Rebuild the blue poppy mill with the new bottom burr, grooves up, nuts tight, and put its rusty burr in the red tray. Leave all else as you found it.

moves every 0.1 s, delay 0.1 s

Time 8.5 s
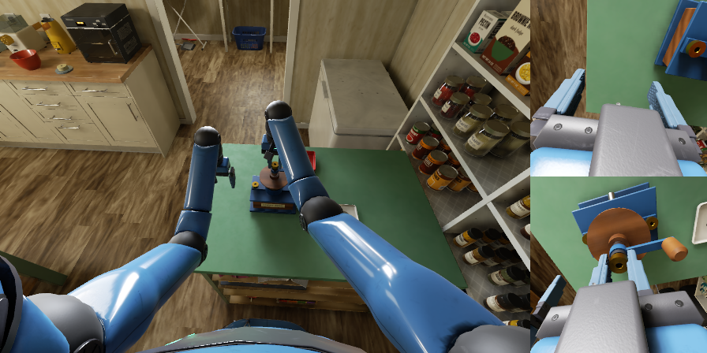C552 R507659384499600500600500498027e530617310 L455673374500600500600500493094e448639298

R500499499500441500500
R500499499500441500500
R500499499500441500500
R501499499500441500500
R501499499500441500500
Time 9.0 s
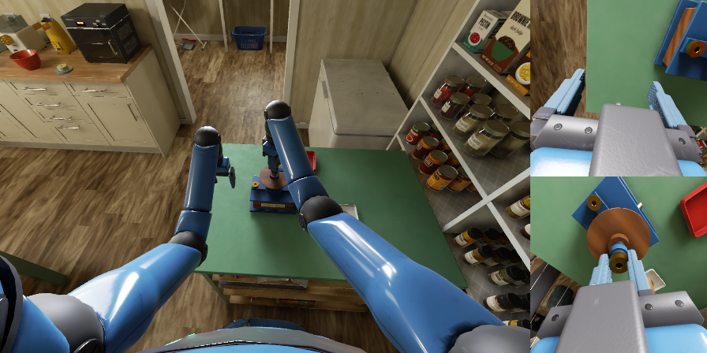C552 R507658384500600499535500594027e530617310 L455673374500600500600500493094e448639298

R501499499500440500500
R501499500500440500500
R501499500500444500510
R501499500500462500508
R501500500500485500500
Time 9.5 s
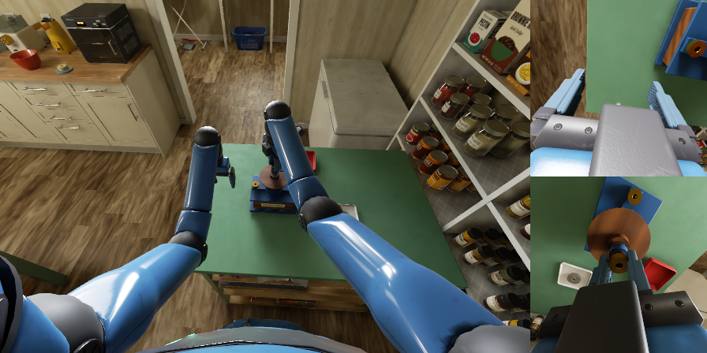C552 R507658385501600500435500576028e530617310 L455673374500600500600500493094e449639298

R500500500500515500500
R500500499500541500500
R499499499500552500500
R499500499500553500500
R500500500500554500500
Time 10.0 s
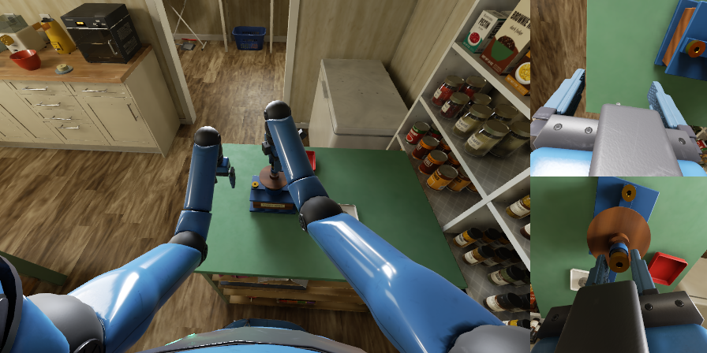C552 R507658384501600500473500596035e530617310 L455673374500600500600500493094e448639298

R500500500500554500500
R500499500500554500500
R500499499500554500500
R500499499500554500500
R500500500500554500500
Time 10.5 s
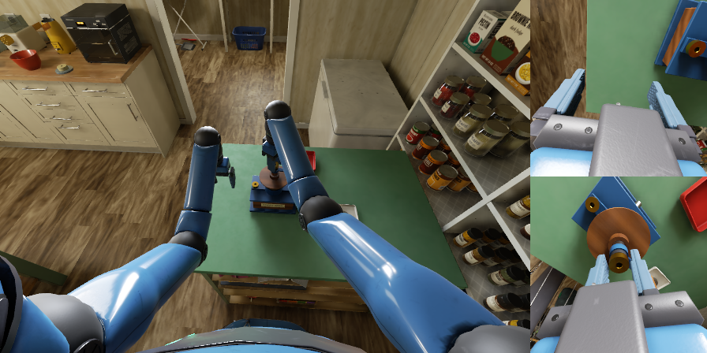C552 R507658384500600499568500573035e530617310 L455673374500600500600500493094e448639298

R500500500500554500500
R500500500500554500500
R500500500500554500500
R500499500500554500500
R500499499500554500500
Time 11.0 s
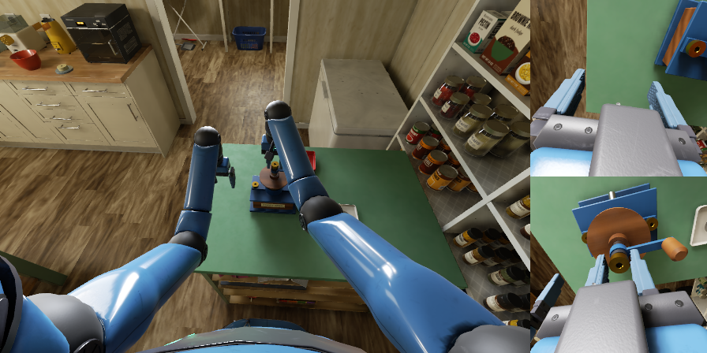C552 R507659385500600500598500480035e530617310 L455673374500600500600500493094e448639298

R500499499500553500500
R500500499500553500500
R500500500500554500500
R500500500500554500500
R500499500500551500481
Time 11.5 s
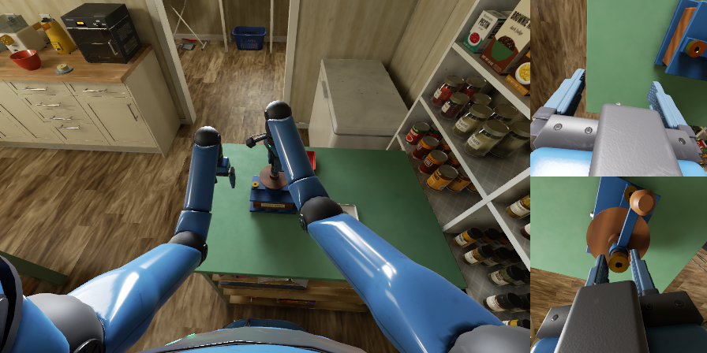C552 R507658384500600500534500406035e530617310 L455673374500600500600500493094e448639298

R500500500500536500500
hold
R500499499500482500500
R500499499500455500500
R501499500501443500500
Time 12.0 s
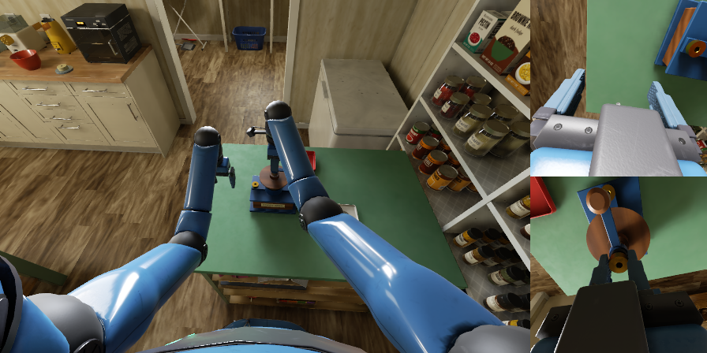C552 R507659384500600500494500400027e530617310 L455673374500600500600500493094e448639298

R501499500501441500500
R500499500500441500500
R500499500500441500500
R500499500500440500500
R500499500500441500500
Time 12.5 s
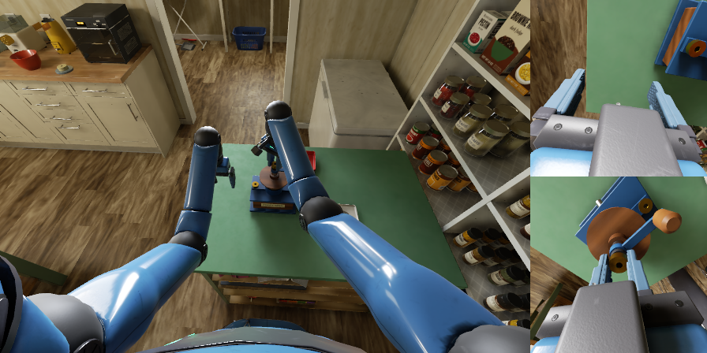C552 R507658385500600500586500450026e530617310 L455673374500600500600500493094e448639298

R500499500500441500500
R500499500500441500500
R500499500500441500500
R500499500500440500500
R500499500500441500500
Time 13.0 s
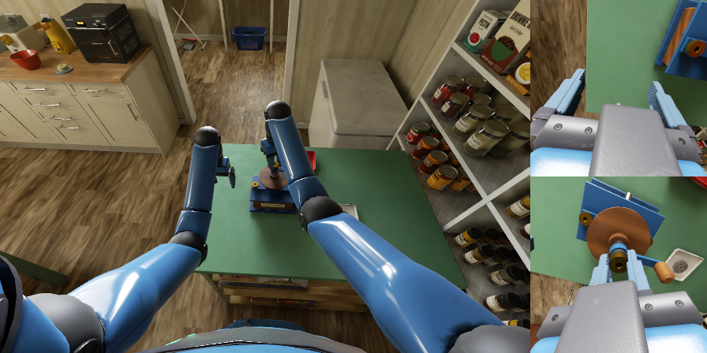C552 R507658384500600499583500556026e530617310 L455673374500600500600500493094e448639298

R500499500500441500500
R500499500500441500500
R500499500500441500500
R500499500500441500500
R500499500500440500500
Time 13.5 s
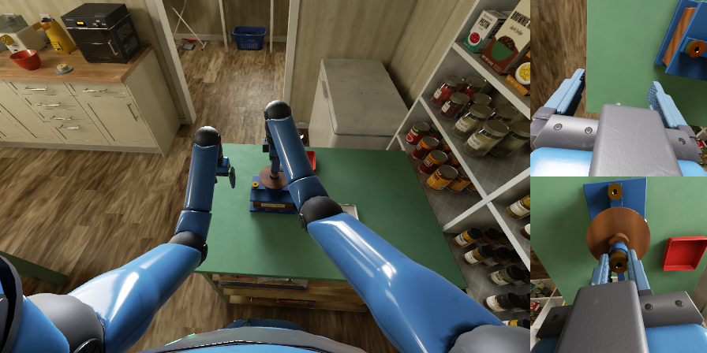C552 R507658385501600500475500597026e530617310 L455673374500600500600500493094e448639298

R500499499500440500500
R500499499500441500500
R500499499500441500500
R500499499500444500510
R500499499500461500509
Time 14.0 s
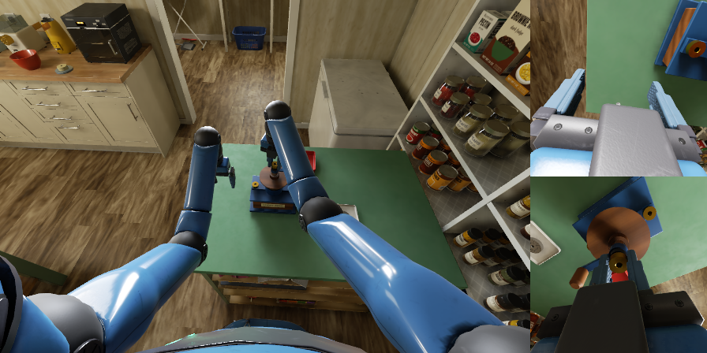C552 R507658384500600500404500529026e530617309 L455673374500600500600500493094e448639298

R500499499500481500500
R500499499500493500500
hold
hold
hold
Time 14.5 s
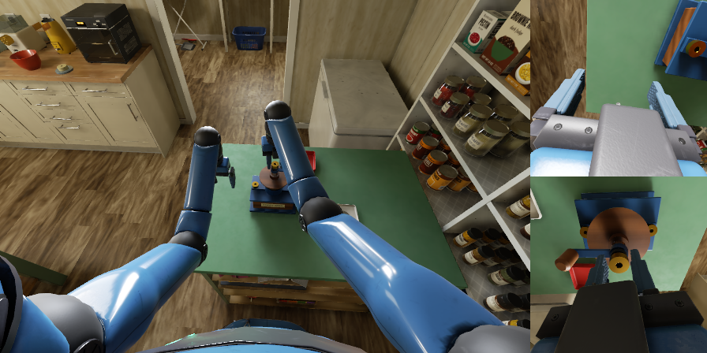C552 R507658384500600501400500491035e530617310 L455673374500600500600500493094e448639298

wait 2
R500500500500525500500
R500500500500550500500
R500499500500558500500
R500499499500559500500
R500500499500559500500
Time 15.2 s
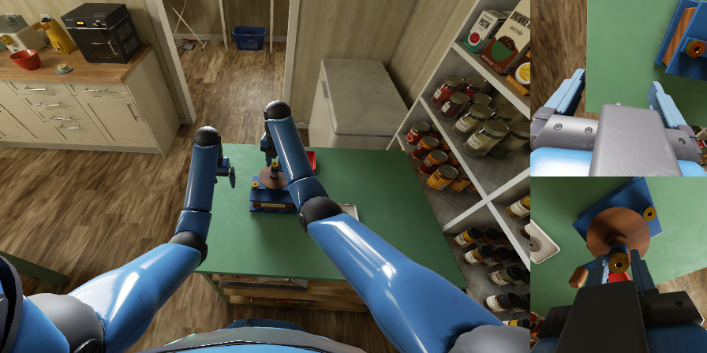C552 R507658385500600500413500548035e530617310 L455673374500600500600500493094e448639298

R500500500500559500500
R500500500500559500500
R500499500500559500500
R500500499500559500500
R500500499500559500500
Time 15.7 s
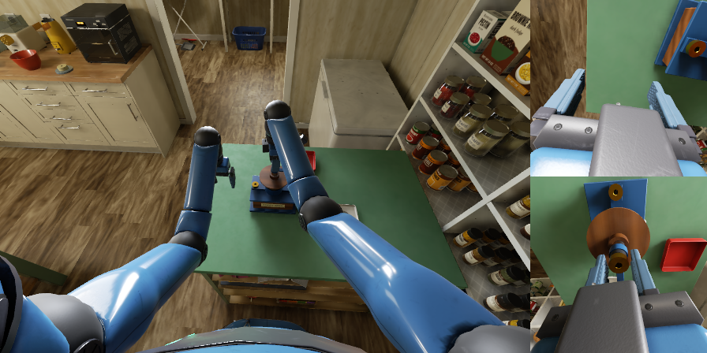C552 R507658385500600500506500600035e530617310 L455673374500600500600500493094e448639298

R500500499500559500500
R500499500500559500500
R500499500500559500500
R500499500500560500500
R500500500500559500500
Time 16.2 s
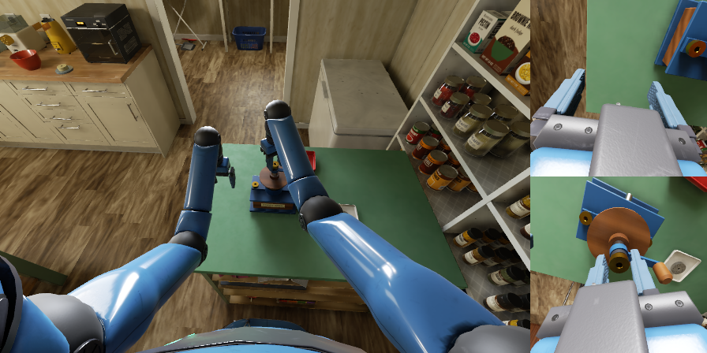C552 R507658385500600500596500528035e530617310 L455673374500600500600500493094e448639298

R500500500500559500500
R500500500500559500500
R500499499500559500500
R500499499501559500500
R500500500501559500500
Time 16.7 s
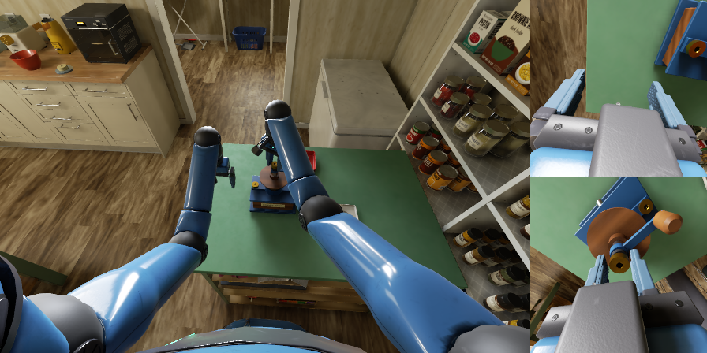C552 R507658385500600500574500433035e530617310 L455673374500600500600500493094e448639298

R500500500500559500500
R500499500500559500500
R500500500500559500500
R500500499500556500481
R500499499500539500500
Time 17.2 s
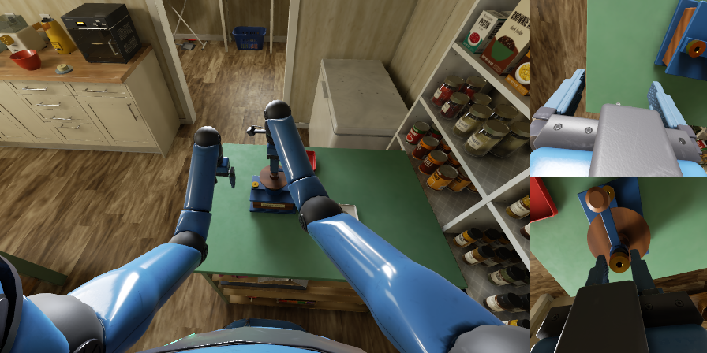C552 R507658385500600500472500404035e530617310 L455673374500600500600500493094e448639298

hold
R500500500500482500500
R500500500500455500500
R500500500500443500500
R500500500500441500500
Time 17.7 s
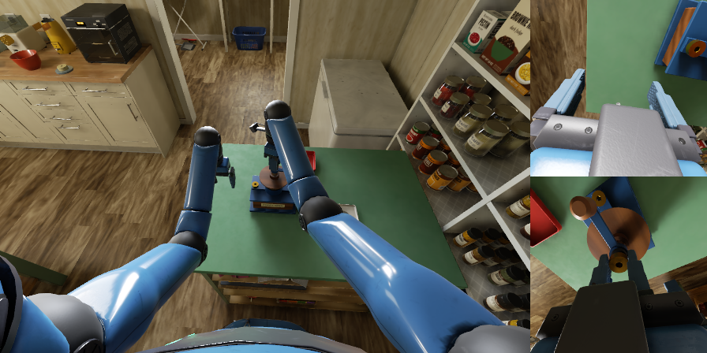C552 R507658385500600500470500405027e530617310 L455673374500600500600500493094e448639298

R500500500500441501500
R500500500500441501500
R500500500500441500500
R500500500500440500500
R500500500500440500500
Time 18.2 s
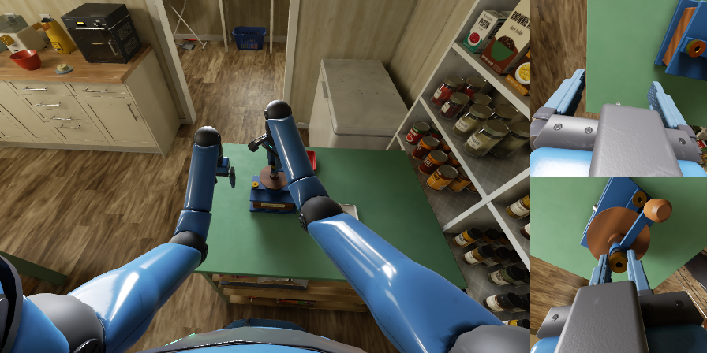C552 R507658385500600500573500431027e530617310 L455673374500600500600500493094e448639298

R500500500500441500500
R500500500500441500500
R500500500500441500500
R500500500500441500500
R500500500500441500500
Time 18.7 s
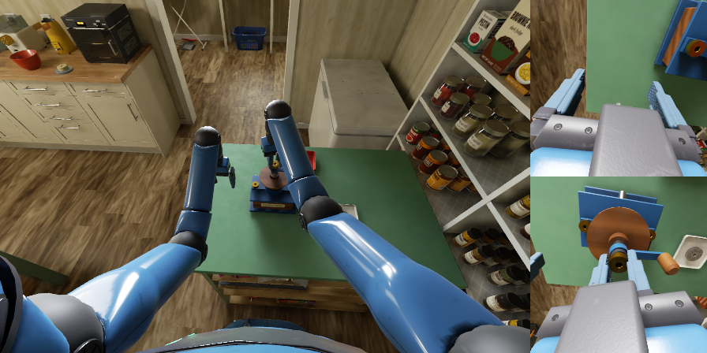C552 R507658385500600500588500547027e530617310 L455673374500600500600500493094e448639298

R500500500500441500500
R500500500500441500500
R500500500500441500500
R500500500500441500500
R500500500500441500500
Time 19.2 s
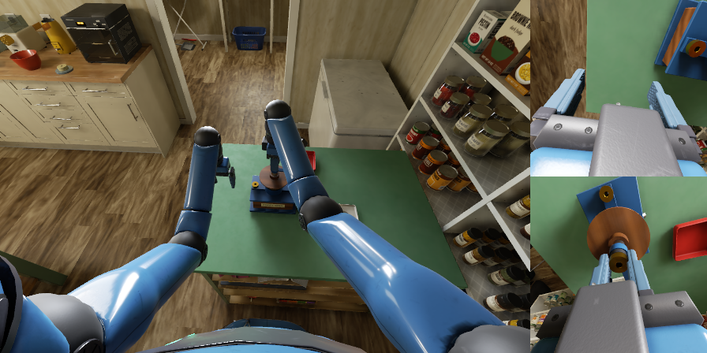C552 R507658385500600500508500600027e530617310 L455673374500600500600500493094e448639298

R500500500500440500500
R500500500500441500500
R500500500500441500500
R500500500500441500500
R500500500500444500510
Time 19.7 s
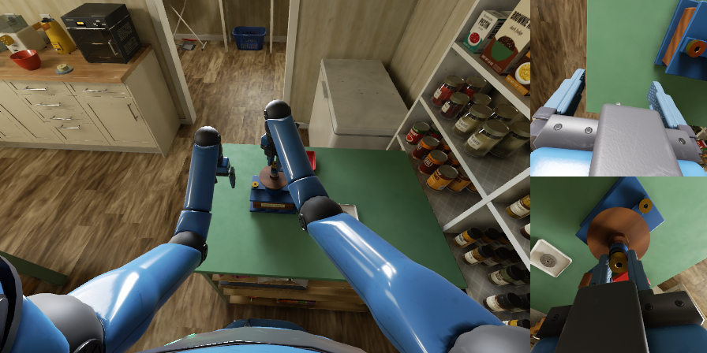C552 R507658385500600500413500550027e530617310 L455673374500600500600500493094e448639298

R500500500500461500508
hold
R500500499500517500500
R500499499500545500500
R500499500500557500500
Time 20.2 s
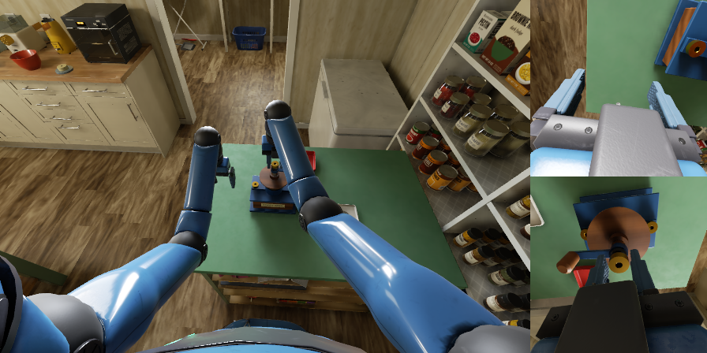C552 R507658384500600500401500517035e530617310 L455673374500600500600500493094e448639298

R500499500500559500500
R500500499500559500500
R500500499500559500500
R500500500500559500500
R500499500500559500500
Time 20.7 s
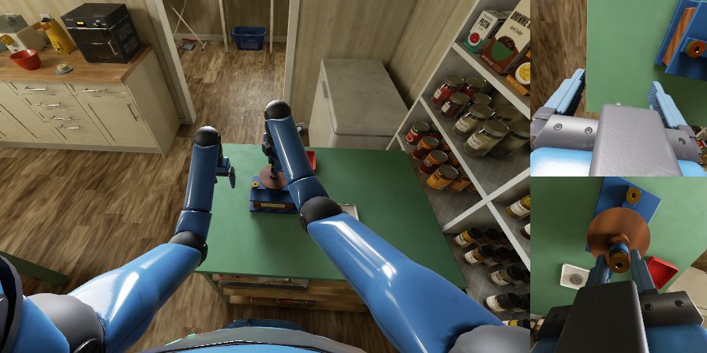C552 R507658384500600500472500596035e530617310 L455673374500600500600500493094e448639298

R500499500500559500500
R500499500500560500500
R500500499500559500500
R500500499500559500500
R500500500500559500500
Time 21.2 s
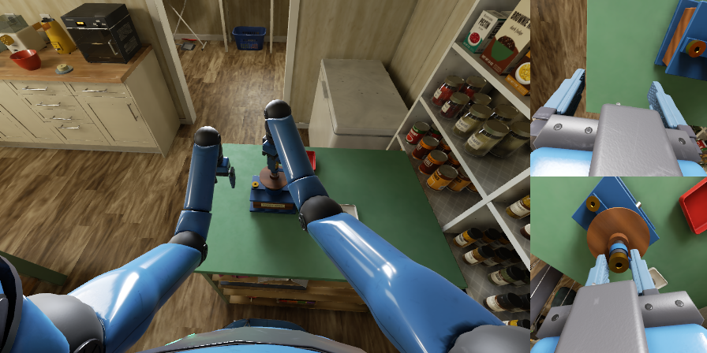C552 R507658384500600500574500567035e530617310 L455673374500600500600500493094e448639298

R500499500500559500500
R500499500500559500500
R500500500500559500500
R500500500500559500500
R500500499500560500500
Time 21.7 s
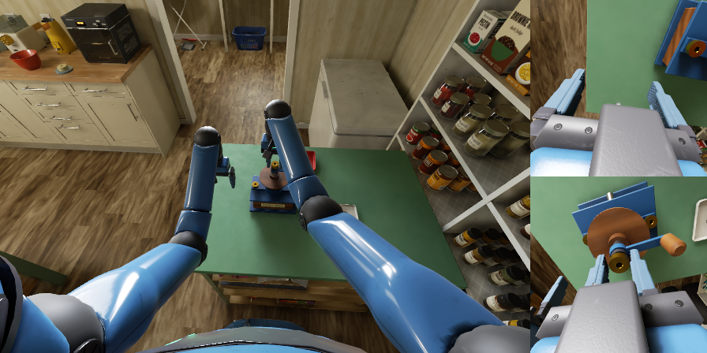C552 R507658385500600500592500462035e530616310 L455673374500600500600500493094e448639298

R500499499500559500500
R500500500501559500500
R500500500501559500500
R500500499500559500500
R500499500500559500500
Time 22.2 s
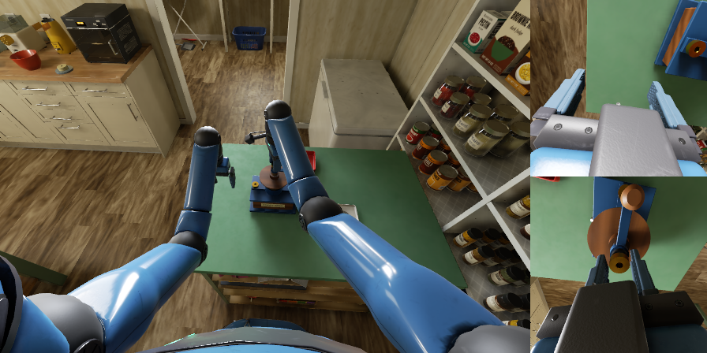C552 R507658385500600500505500400035e530617310 L455673374500600500600500493094e448639298

R500499500500556500481
R500500500500539500500
R500500499500520500500
hold
hold
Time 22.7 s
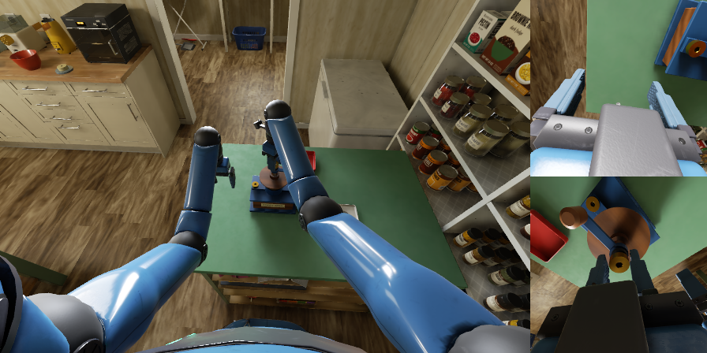C552 R507658385500600500439500421028e530617310 L455673374500600500600500493094e448639298

R500499500500500500500
hold
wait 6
R500498499500477500500
R500498499500453500500
R500498499500445500500
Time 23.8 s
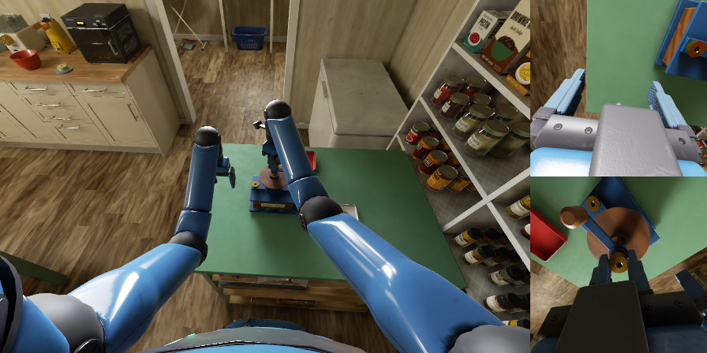C552 R507658384500600500459500409027e530617310 L455673374500600500600500493094e448639298

R500498499500445500500
R500498500500445500500
R500498500500445501500
R500498500500444501500
R500497500500444500500
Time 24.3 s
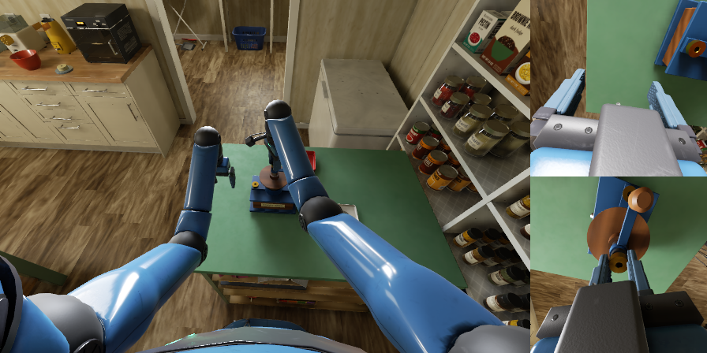C552 R507658384500600500549500413027e530617310 L455673374500600500600500493094e448639298

R500497500500445500500
R500497500500445500500
R500497500500445500500
R500497500500444500500
R500497500500444500500
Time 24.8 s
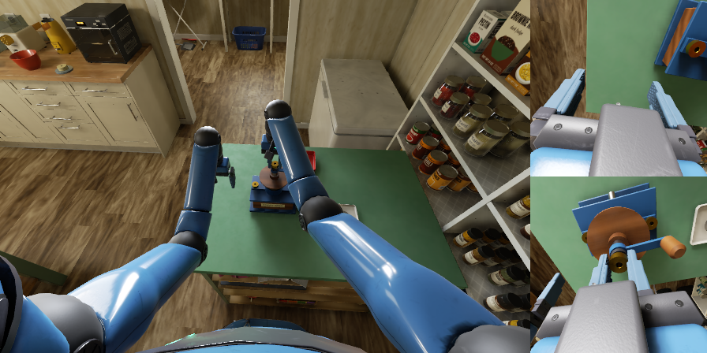C552 R507658384500600500600500499027e530617310 L455673374500600500600500493094e448639298

R500497500500445500500
R500497500500445500500
R500496500500444500500
R500496500500444500500
R500496500500445500500
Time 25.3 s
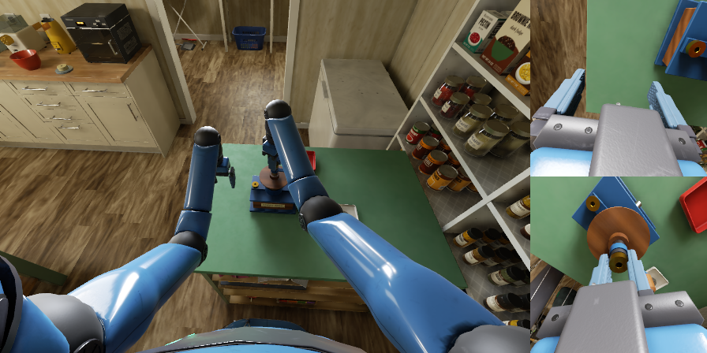C552 R507658384500600500540500592027e530617310 L455673374500600500600500493094e448639298

R500496500500445500500
R500496500500445500500
R500497499500445500500
R500500499500444500500
R500500499500444500500
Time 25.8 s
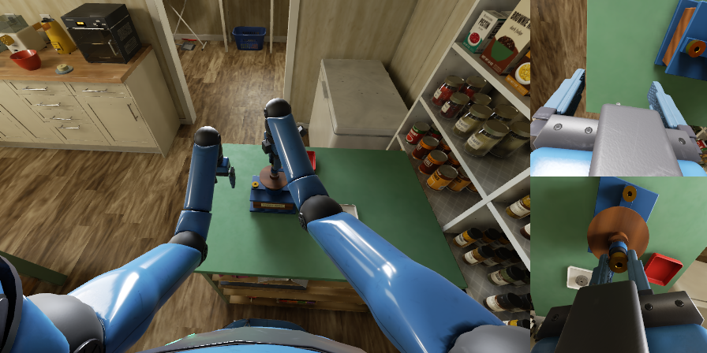C552 R507657385500600500450500586027e530616310 L455673374500600500600500493094e448639298

R500500499500445500500
R500500499500445500500
R500499500500448500500
R500499500500468500500
R500499499500489500500
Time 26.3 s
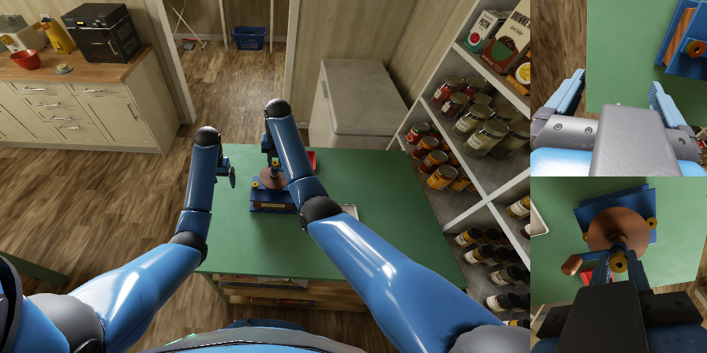C552 R507657385500600500400500495027e530617310 L455673374500600500600500493094e448639298

hold
R500500500
hold
R500498500
R500492498
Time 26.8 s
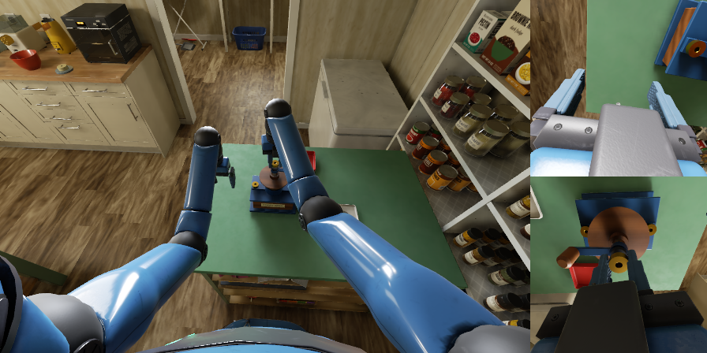C552 R507657385500600500400500491027e530617310 L455673374500600500600500493094e448639298

R501486496501501500500
R502486491507503502500
R503490483514506505500
R505498469515510506500
R508507457512514507500
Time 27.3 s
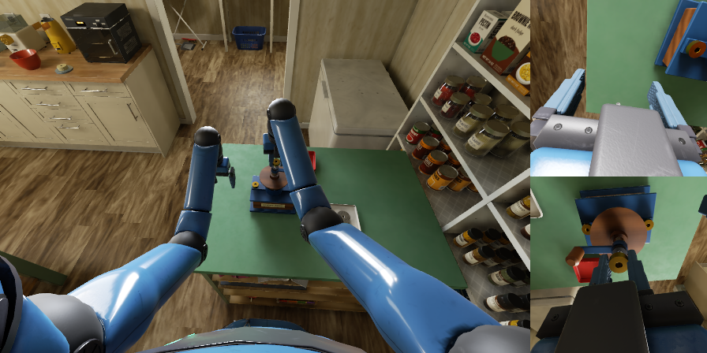C552 R508651380497599512400497496027e532625303 L455673374500600500600500493094e449639298

R509524454504517505500
R508540456495518502500
R507551463488518499500
R507557468484518498500 L500500501500499500460
R506558472486518498500 L505498502501495500460
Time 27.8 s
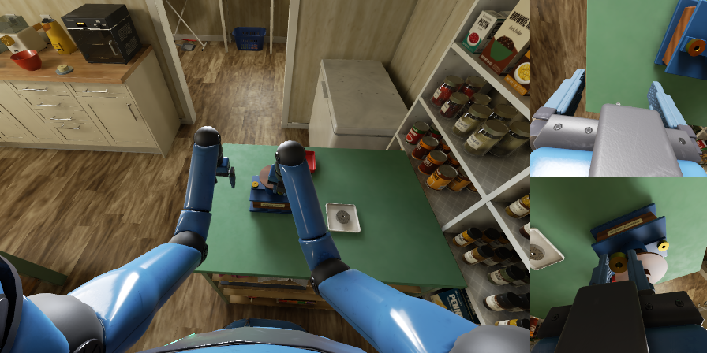C552 R512670357497599512405493530027e538644280 L455673374500600500600500493094e448639298

R505558474491518498500 L513494503502489500460
R505558475496517499500 L527487505504478500500
R505556476499516500500 L539480508505468500460
R504552481500513500500 L548476510506461499500
R503546488500509500500 L552474511506457498500
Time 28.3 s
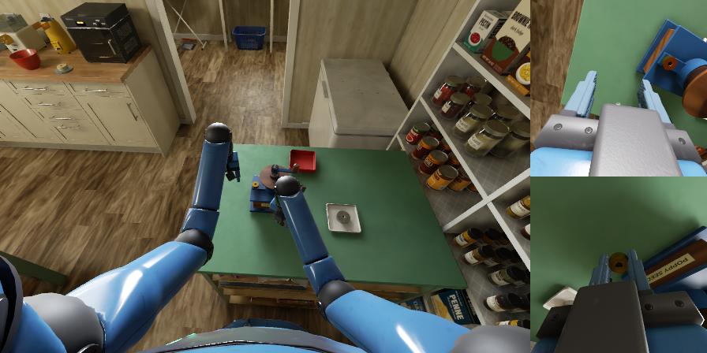C552 R515699344501600500418500557027e541649269 L466668377499600505597499525055e454637299

R501533495 L553474511505455496500
R500520499500501500519 L552475512504455495500
R500509500 L551475511503455495500
L550475509501456496500
L541484506497464500500
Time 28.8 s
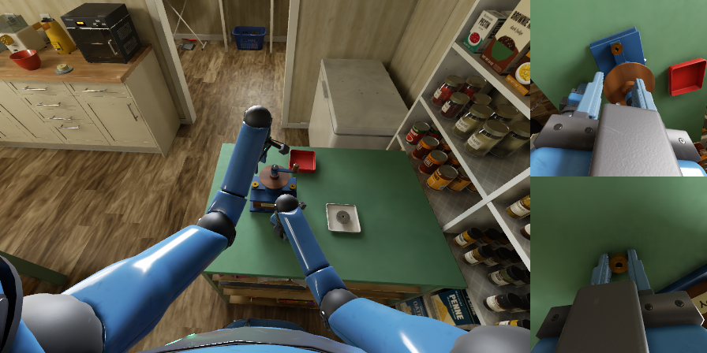C552 R516715341501600500423501564035e542650266 L497652383497599512538490592044e472624309

L530495503494473502500
L515506501494484503500
L503511500495494502500
L498509500497499501500
hold
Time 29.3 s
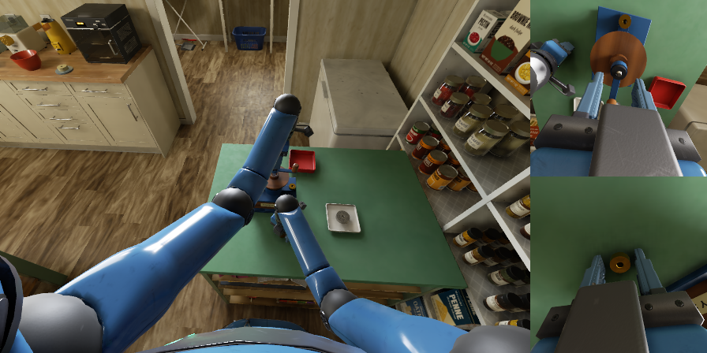C552 R515715341501600500423501564046e542650266 L508653384490600500504500600044e478613314

L500499499
hold
hold
R500500500
hold
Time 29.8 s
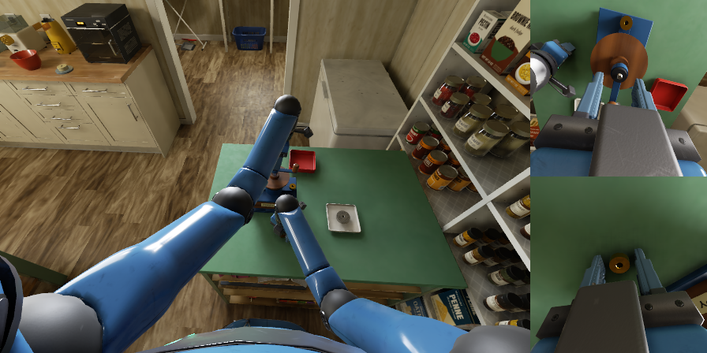C552 R515715341501600500423501564046e542650266 L508653384490600500505500600044e478613315

R499501500 L499500500
hold
hold
hold
L500507500
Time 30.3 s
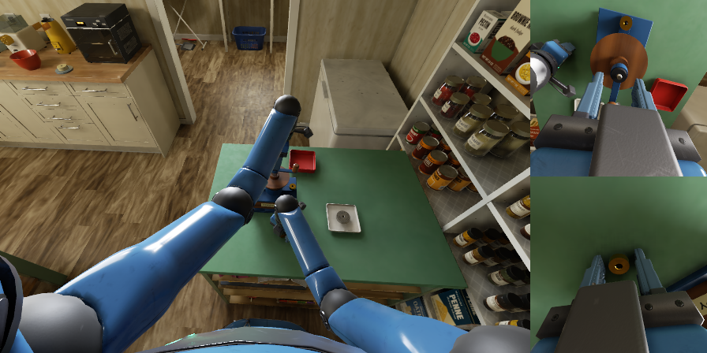C552 R515716341501600500423501564046e542650266 L508653384490600500505500600044e479613314

L499514500
L498517500
L498515501500500500468
L499509500
hold
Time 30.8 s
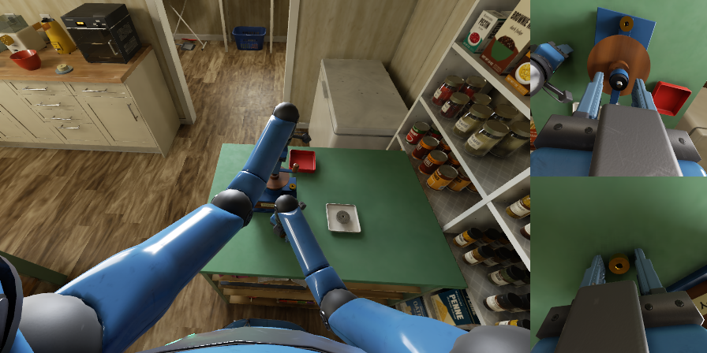C552 R515716341501600500423501564046e542650266 L507660384490600500505500600044e478615314

hold
hold
L500500500
hold
hold
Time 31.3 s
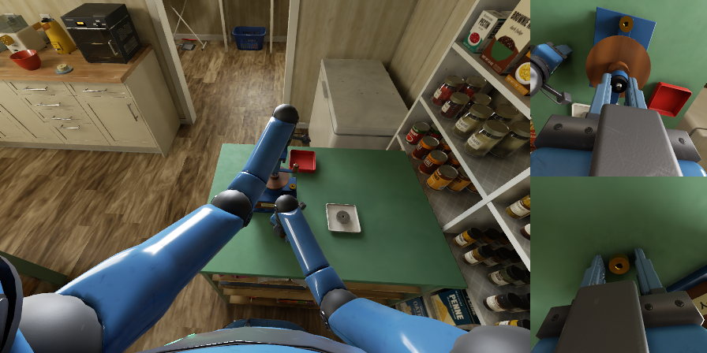C552 R515716341501600500423501564046e542650266 L507661384490600500505500600024e478615313

hold
hold
L500492499
L500485499500500499500
L497480498503501498500
L492480496506503497500
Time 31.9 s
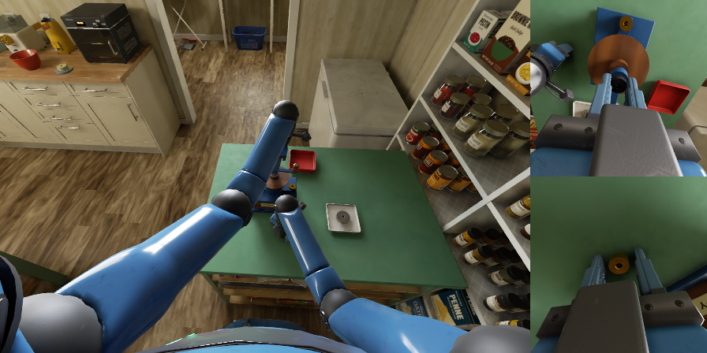C552 R515716341501600500423501564046e542650266 L507656384491600501505499600024e478615313

L484486491510505496500
L475495487513507495500
L466507480511511496500
L460519475506514499500
L461533474498515503500
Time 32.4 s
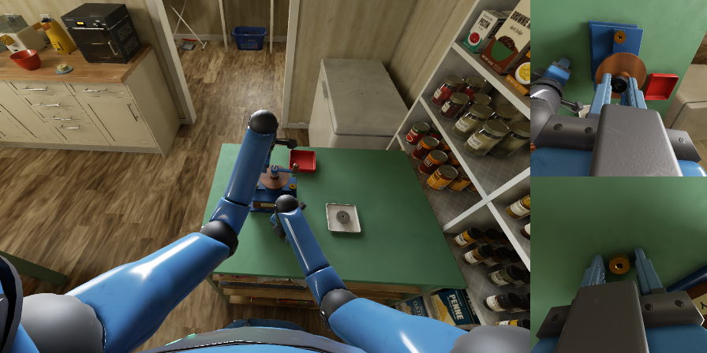C552 R515716341501600500423501564046e542650266 L492655376501598521522479595024e465636298

L467544477491515505500
L473551480486515505500
L477554482484515504500
L479554484489515502500
L481554485496514500500
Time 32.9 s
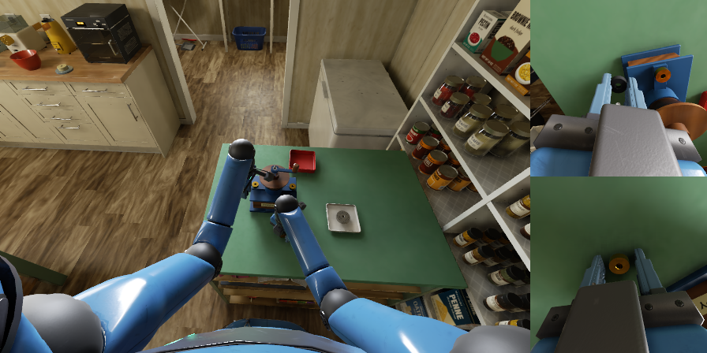C552 R515716341501600500423501564046e542650266 L478680366497600501547501588024e458642291

L481554486500514499500
R500499499 L481553487501513498500
L485549490500510498500
L492542494500506499500
L497530498500503500500
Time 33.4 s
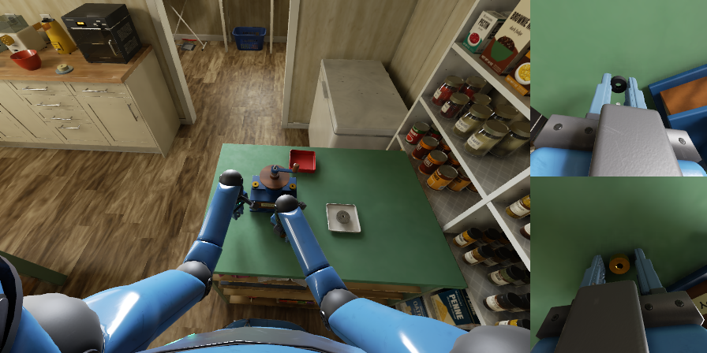C552 R516716341501600500423501564046e542650266 L469711359500600499566501575024e452648282

L499518500501501500520
L500507500
L500502499500500500500
hold
hold
